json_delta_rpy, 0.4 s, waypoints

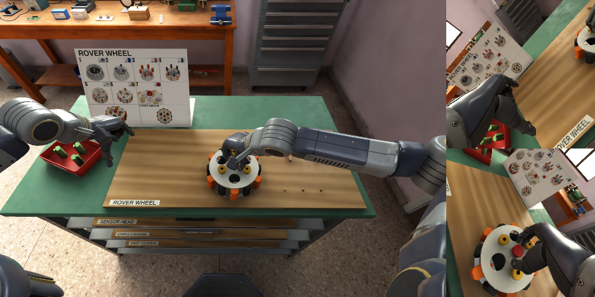R 474 -35 100, -1 0 -100, 79 61 -1, 37, tips 15 21 125, 24 73 125, 7 73 125, -10 41 66, -21 39 59. L 474 295 174, 0 0 -100, -96 26 0, 70, tips 15 11 123, 15 -104 124, 6 -44 74, -10 -40 66, -21 -39 60. Base. Head 0 52. Camera 109 1 638, 61 0 -79, 0 -100 0

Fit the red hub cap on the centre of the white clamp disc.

{"right": {"position": {"x": 0.0, "y": 0.6, "z": 6.4}, "thumb": {"thumb_x": -0.6, "thumb_y": 0.2, "thumb_z": 0.0}, "index": {"index_x": -0.2, "index_y": -0.6, "index_z": -0.2}, "middle": {"middle_x": 0.0, "middle_y": 0.1, "middle_z": 0.0}, "ring": {"ring_x": 0.0, "ring_y": -1.1, "ring_z": 0.3}, "little": {"little_x": 0.3, "little_y": 0.1, "little_z": 0.1}}, "left": {"position": {"x": 0.0, "y": 0.1, "z": -0.1}, "grip": 0.74, "thumb": {"thumb_x": 0.1, "thumb_y": 1.0, "thumb_z": -0.4}, "index": {"index_x": 0.1, "index_y": -0.2, "index_z": 0.0}, "middle": {"middle_x": 0.0, "middle_y": 0.6, "middle_z": -0.1}, "ring": {"ring_x": 0.0, "ring_y": 0.0, "ring_z": -0.5}, "little": {"little_x": 0.5, "little_y": -0.1, "little_z": 0.1}}, "head": {"pan": 0.1, "tilt": 0.0}}
